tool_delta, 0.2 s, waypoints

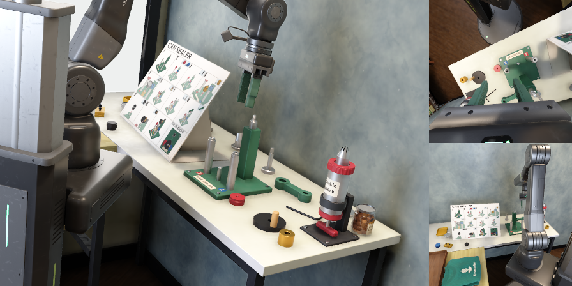R 134 380 1457, -8 99 -12, -26 9 96, 56. Base. Camera 642, 5 33 94, 99 -14 0

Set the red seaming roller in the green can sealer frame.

R493492534495515527500 B500500500
